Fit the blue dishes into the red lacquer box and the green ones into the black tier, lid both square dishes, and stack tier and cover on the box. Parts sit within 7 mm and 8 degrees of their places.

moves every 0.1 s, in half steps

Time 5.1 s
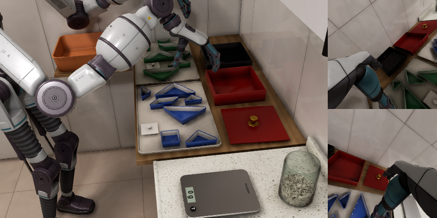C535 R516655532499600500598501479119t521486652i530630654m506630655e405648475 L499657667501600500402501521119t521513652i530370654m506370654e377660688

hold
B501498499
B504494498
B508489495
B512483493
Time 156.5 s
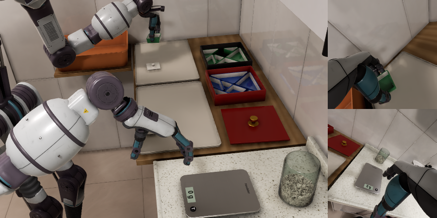C535 R485665425500600500599500490119t521486652i530630654m506630654e363654380 L474691685499600501481501402064t522486654i533402655m509402655e369673612

L594500469498566498500
L594500469497566496500
L594502469497566496500
L594502469497566496500
L594502469497566496500e527460558
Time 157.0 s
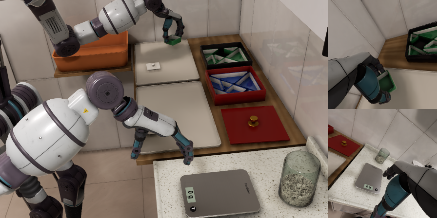C535 R485665425500600500599500490119t521486652i530630654m506630654e363654380 L501691675499600501425499434064t521486653i533402655m509402655e374666625

L594502469498566498500
L594500471498566498500
L594500471497564496500
L596500469497564496500
L596500469497566496500
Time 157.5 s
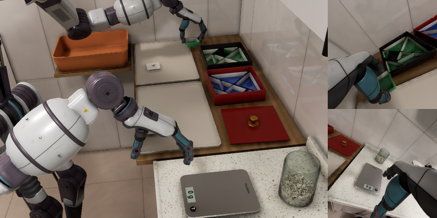C535 R485665425500600500599500490119t521486652i530630654m506630654e363654380 L525691666499600501401499488064t521486653i533402655m509402655e388653640

L596500470498566498500
L594500471496564499500
L588498472496558499500
L581500475498554498500
L575500476498550498500e604456491
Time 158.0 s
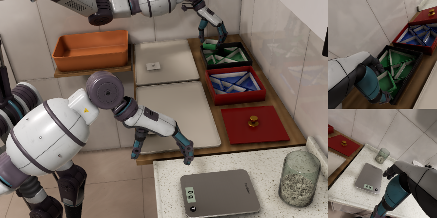C535 R485665425500600500599500490119t521486652i530630654m506630654e363654380 L548691658499600501409499541064t521486653i533402655m509402655e415640644

L569498477498546498500e600448492
L558496483498540498500e592448492
L543496490500528498500e571462485
L525498493500518498500e546480484
L511496496e521492492
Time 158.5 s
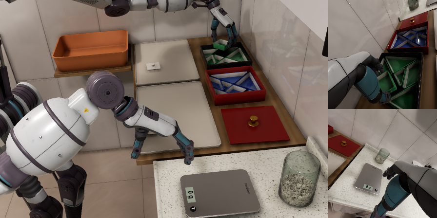C535 R485665425500600500599500490119t521486652i530630654m506630654e363653380 L560691654500600500424500565064t521486653i533402655m509402655e436629641

L502500498500502500500
hold
hold
hold
hold
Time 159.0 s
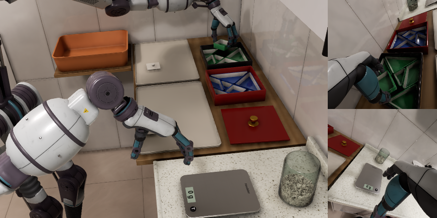C535 R485665425500600500599500490119t521486652i530630654m506630654e363654380 L560691654500600500424500565064t521486653i533402655m509402655e436629641

L500502498
hold
hold
hold
L502508498500502500500
L505518495500504498500
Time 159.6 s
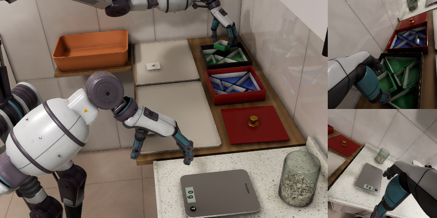C535 R485665425500600500599500490119t521486652i530630654m506630654e363654380 L560692653500600500424500565064t521486653i533402655m509402655e437629640

L505530495
L504534497
L500536500
L500532500
L500524500
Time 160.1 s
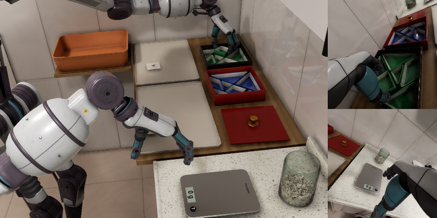C535 R485665425500600500599500490119t521486652i530630654m506630654e363654380 L561701653501600500425501566064t521486653i533402655m509402655e439631636

L500516500
hold
L498506500
hold
hold
Lt500493500i500503500m500504499
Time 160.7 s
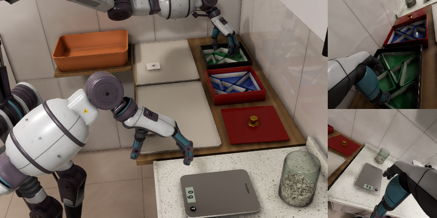C535 R485665425500600500599500490119t521486652i530630654m506630654e363654380 L561702653501600500425501566064t521486653i533402655m509402655e440632636

Lt499500500i500501500m500501500
Lt500501500i500499500m500499500
L500506500t500501500
Li500499500m500499500
Lt500501500i500499500m500499500
Lt500505500i500494500m500494500
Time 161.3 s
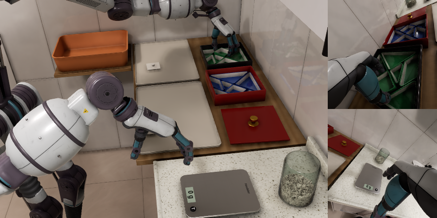C535 R485665425500600500599500490119t521486652i530630654m506630654e363654380 L561702653501600500425500566068t521488653i534400655m509400655e440632636

Lt500507500i500491500m500491500
Lm500493500
Lt500504500i500497500m500498500
L500490500t500501500i500501500
L500474500t500498500
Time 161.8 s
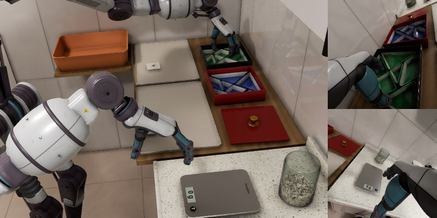C535 R485665425500600500599500490119t521486652i530630654m506630654e363654380 L561702653501600500425500566082t521495653i534393655m509393655e439632636

L500460500t500496500
L500456500t500496500
L500466500
hold
hold
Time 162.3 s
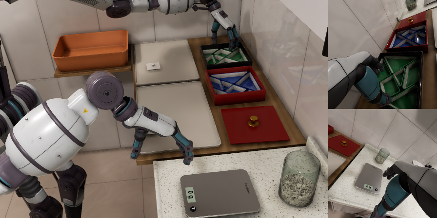C535 R485665425500600500599500490119t521486652i530630654m506630654e363654380 L561694653501600500425500566078t521491653i534393655m509393655e438630639

L500500500
hold
Li499499500m500501499
Lt500505501i497493501m499515495
Lt500513501i493488501m498537478
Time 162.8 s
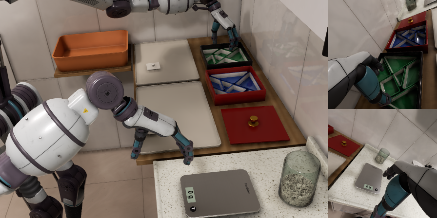C535 R485665425500600500599500490119t521486652i530630654m506630654e363654380 L561694653501600500425501566078t521494654i532389656m508403651e438630639

Lt501517500i493482499m499545456
Lt500517497i492485497m500534452
Li494491497m501516466
Lm501505485
Lm501502492
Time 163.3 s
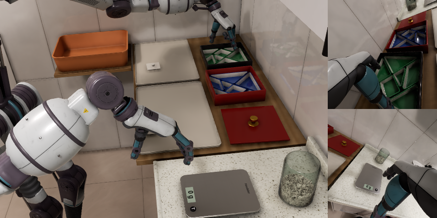C535 R485665425500600500599500490119t521486652i530630654m506630654e363654380 L561694653501600500425501566083t521513652i522373654m508445599e438630639

Lm501500494
Lm500500496
L496500499t501491502i500503501
L483500497t501487502i500507501
L462500493t500485502i499510501e454520516
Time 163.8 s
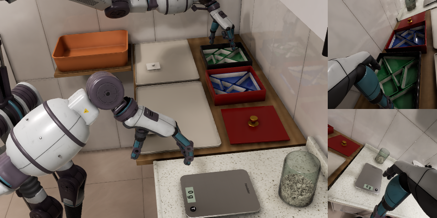C535 R485665425500600500599500490119t521486652i530630654m506630654e363654380 L558694652501600500425500566071t522504653i522379655m508446593e436630640

L435500491t500487500i500510500e428538515
L412500485500502500500t500489500i500510500e406556509
L393500483t500490499i500510499e395572494
L381502483t500491496i500510497e387566494
L381502483498500502500t501490490i501510492
